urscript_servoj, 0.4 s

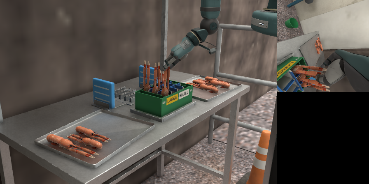R joints -15 48 134 -54 -51, 514 107 222, 50 -35 -79, 59 81 2, 13, tips 16 28 124, 16 68 125, 6 45 63. Torso joints 916. Base. Camera 569 1335 522, 5 -95 -32, -100 -6 0
servoj([-0.2666, 0.8370, 2.3353, -0.9339, -0.8937])
rq_move(221)
set_thumb([0.016, 0.028, 0.124])
set_index([0.016, 0.068, 0.125])
set_middle([0.006, 0.045, 0.063])
set_torso([0.916])
set_base([0.000, 0.000, 0.0000])

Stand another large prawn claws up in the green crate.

servoj([-0.2692, 0.8564, 2.3276, -0.9458, -0.8925])
rq_move(254)
set_thumb([0.016, 0.039, 0.121])
set_index([0.017, 0.058, 0.123])
set_base([0.000, 0.000, 0.0003])
